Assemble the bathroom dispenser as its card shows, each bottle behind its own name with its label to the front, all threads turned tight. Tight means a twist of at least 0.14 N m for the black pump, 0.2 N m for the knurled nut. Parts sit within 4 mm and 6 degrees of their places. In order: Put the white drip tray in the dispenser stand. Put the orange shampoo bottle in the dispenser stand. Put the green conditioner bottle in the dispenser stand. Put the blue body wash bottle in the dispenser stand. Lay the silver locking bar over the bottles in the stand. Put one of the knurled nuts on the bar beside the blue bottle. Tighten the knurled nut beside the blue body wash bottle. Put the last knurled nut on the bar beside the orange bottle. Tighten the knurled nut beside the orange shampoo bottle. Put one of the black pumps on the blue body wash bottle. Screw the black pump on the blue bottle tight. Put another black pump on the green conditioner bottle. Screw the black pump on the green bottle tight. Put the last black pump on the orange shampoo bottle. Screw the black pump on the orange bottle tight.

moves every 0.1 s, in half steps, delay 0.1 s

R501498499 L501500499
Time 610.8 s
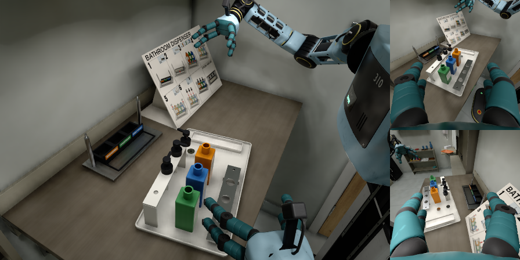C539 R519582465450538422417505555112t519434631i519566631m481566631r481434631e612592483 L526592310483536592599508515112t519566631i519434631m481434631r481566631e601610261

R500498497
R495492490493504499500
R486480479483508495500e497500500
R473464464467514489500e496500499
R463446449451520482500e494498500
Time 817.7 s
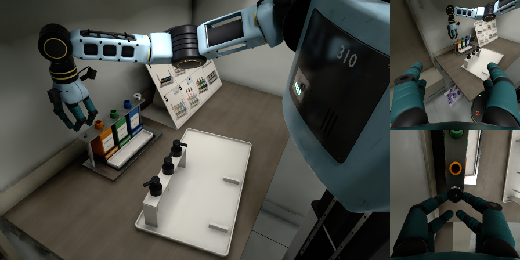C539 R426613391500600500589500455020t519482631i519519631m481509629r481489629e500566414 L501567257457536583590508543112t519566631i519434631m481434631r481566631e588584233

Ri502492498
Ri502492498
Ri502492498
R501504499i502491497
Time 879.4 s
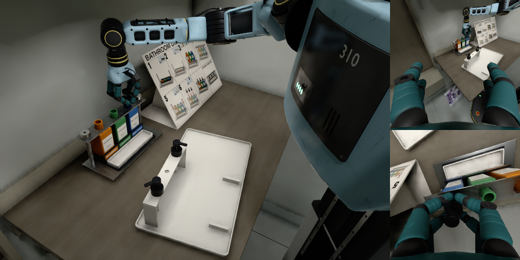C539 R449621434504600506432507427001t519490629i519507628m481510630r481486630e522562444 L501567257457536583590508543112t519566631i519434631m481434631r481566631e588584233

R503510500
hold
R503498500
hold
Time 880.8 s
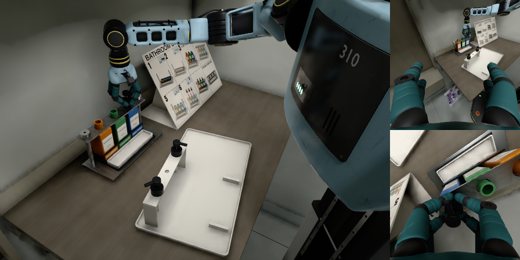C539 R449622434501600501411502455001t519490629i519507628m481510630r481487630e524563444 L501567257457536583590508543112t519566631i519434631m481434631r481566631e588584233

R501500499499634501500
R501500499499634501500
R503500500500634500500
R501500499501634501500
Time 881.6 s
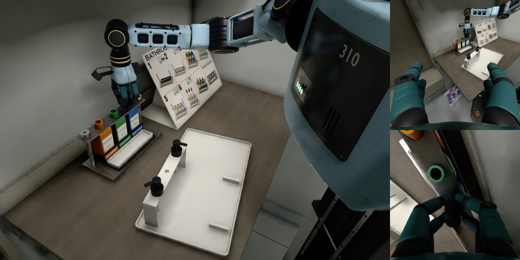C539 R449622434501600500450500586001t519490629i519507628m481510630r481487630e525568442 L501567257457536583590508543112t519566631i519434631m481434631r481566631e588584233

R503500497500552500500t499498501i500503501m500499499r500503499
Rt499493502i500510503m500506501r500496501
Rt500492502i500510503m500506501r500495501
Rt500493501i500510503m500506500r500495501
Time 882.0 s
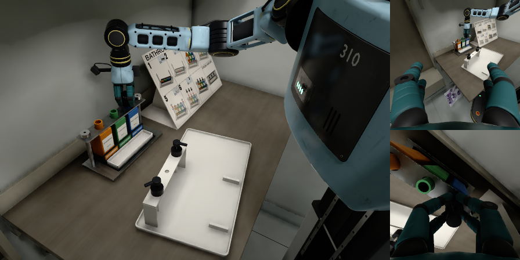C539 R449622434500600500488500599006t519488630i519510629m481513631r481486630e525569441 L501567257457536583590508543112t519566631i519434631m481434631r481566631e588584233

Ri500508502
Rt500499500m500503500r500499500
Rt500501500i500501500
Ri500498499m500499500
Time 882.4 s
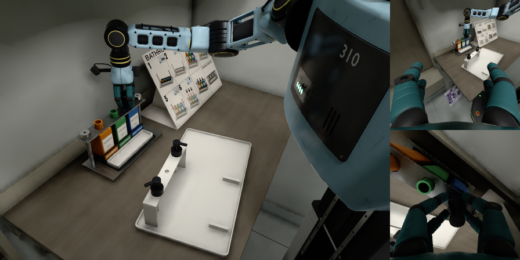C539 R449622434501600500488500599023t519481631i519520632m481519631r481482631e525569441 L501567257457536583590508543112t519566631i519434631m481434631r481566631e588584233

Ri500497499
hold
hold
R503486500t500494500i500505500m500505500r500494500
R503470500
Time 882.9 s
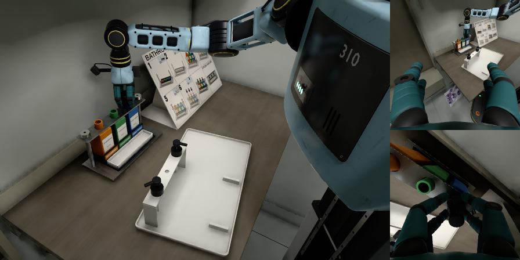C539 R449622434501600500488500599020t519482631i519518631m481518631r481482631e525569441 L501567257457536583590508543112t519566631i519434631m481434631r481566631e588584233

R501444501
R501426501500498500500
R501430501500484500500
R503448500500462500500
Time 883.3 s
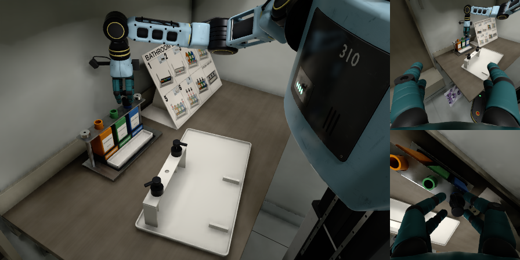C539 R449615434500600500488500599030t519477631i519523631m481523631r481477631e524567442 L501567257457536583590508543112t519566631i519434631m481434631r481566631e588584233

R503472500500424500500
R503488500500386500500
R503494500500362500500
R503498500499350499500
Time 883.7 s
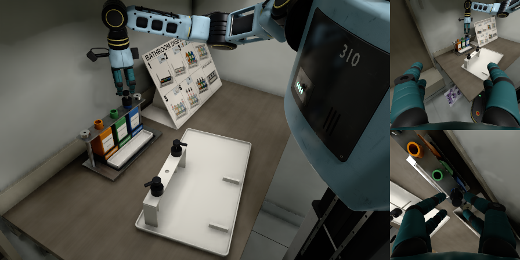C539 R449609434500600500454500589031t519476631i519523631m481523631r481476631e524564444 L501567257457536583590508543112t519566631i519434631m481434631r481566631e588584233

R503498500499348499500
R503498500499346499500
R501500499500346500500
R500498500500346500500
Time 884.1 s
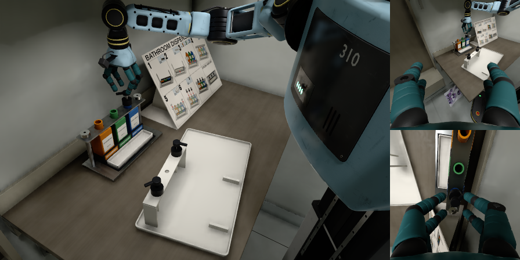C539 R449608434500600500403500524031t519476631i519523631m481523631r481476631e524562445 L501567257457536583590508543112t519566631i519434631m481434631r481566631e588584233

R501498501500346500500
R503498500499344499500
R503498500499344499500
R503498500500346500500
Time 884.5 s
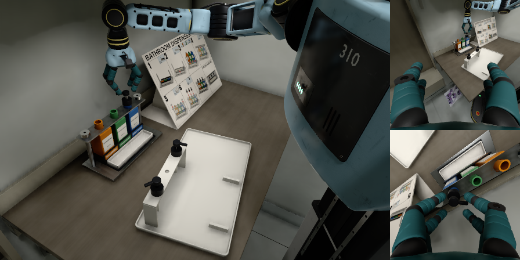C539 R449608434500600500419500441031t519476631i519523631m481523631r481476631e524559446 L501567257457536583590508543112t519566631i519434631m481434631r481566631e588584233

R503500500500346500500
R503500500500346500500
R503498500500346500500
R503498500500354500500
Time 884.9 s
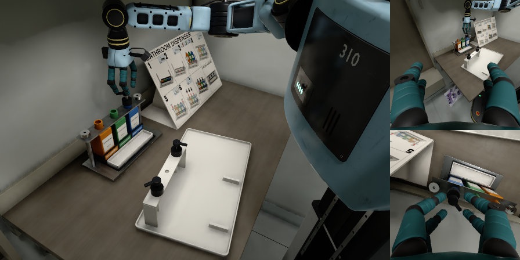C539 R449608434500600500494500400031t519476631i519523631m481523631r481476631e524557447 L501567257457536583590508543112t519566631i519434631m481434631r481566631e588584233

R503498500500394500500
R501498499500440500500
hold
hold
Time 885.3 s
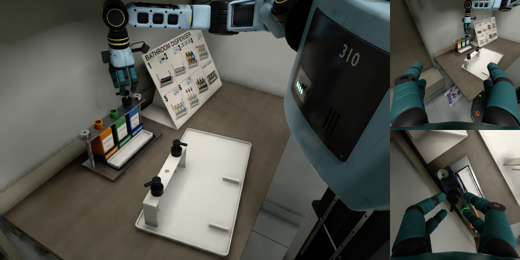C539 R449608434500600500556500417031t519476631i519523631m481523631r481476631e524556448 L501567257457536583590508543112t519566631i519434631m481434631r481566631e588584233

R503500500
hold
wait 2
R502514504500496500500
R502532507500494500500
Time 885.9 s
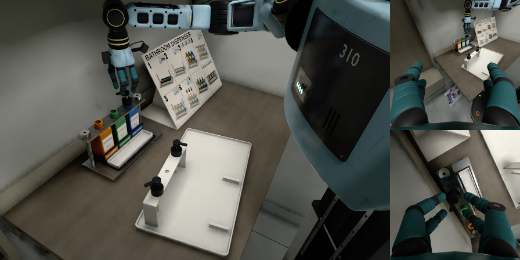C539 R449608434500600500559500419031t519476631i519523631m481523631r481476631e524556448 L501567257457536583590508543112t519566631i519434631m481434631r481566631e588584233

R502552507
R502560504t500505500i500496500m500496500r500505500
R501556501t500504499i500494499m500495499r500505499
R503544500t500504500i500496500m500496500r500504500
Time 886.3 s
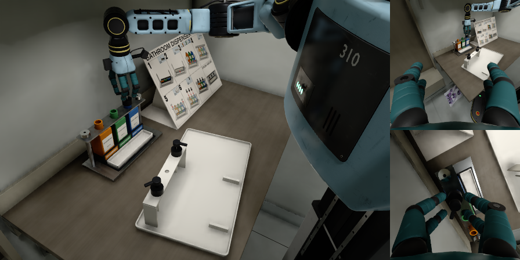C539 R449615435500600500561500420029t519477631i519523631m481523631r481477631e524558447 L501567257457536583590508543112t519566631i519434631m481434631r481566631e588584233

R504528498t500504500i500495500m500496500r500504500
Ri500496500m500496500r500504500
R503504500t500504500i500496500m500496500r500504500
Rt500504500i500495500m500496500r500504500
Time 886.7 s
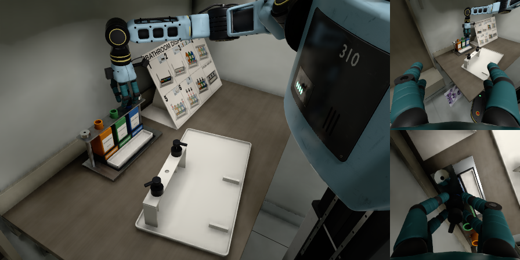C539 R449621435500600500561500420018t519483631i519517631m481517631r481482631e524560446 L501567257457536583590508543112t519566631i519434631m481434631r481566631e588584233

Rt500504500m500496500r500504500
Rt500504500i500495500m500496500r500504500
Rt500505500i500499500m500496500r500504500
Rt500505500m500495500r500499500
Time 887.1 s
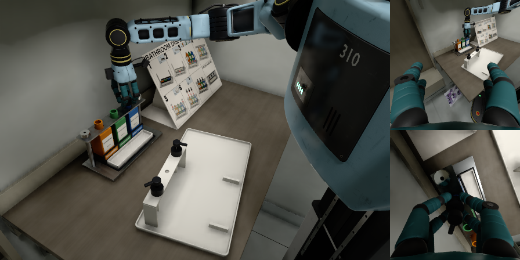C539 R449621435500600500561500420011t519487631i519514632m481514631r481487631e524560446 L501567257457536583590508543112t519566631i519434631m481434631r481566631e588584233

Rt500506500m500495500r500499500
Rt500506500m500494500
Rt500507499i500499499m500493499
Rm500492499
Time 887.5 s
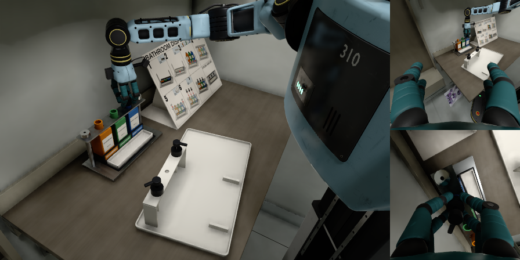C539 R449621435500600500561500421009t519490633i519515632m481513633r481486631e524560446 L501567257457536583590508543112t519566631i519434631m481434631r481566631e588584233

Rt499506497i500493498m500492497r500505499
Rt499511495i500486495m500485493r500512495
Rt499515492i500479491m500478488r500518491
R503500500500508500500t499516492i500480490m500478488r500517491
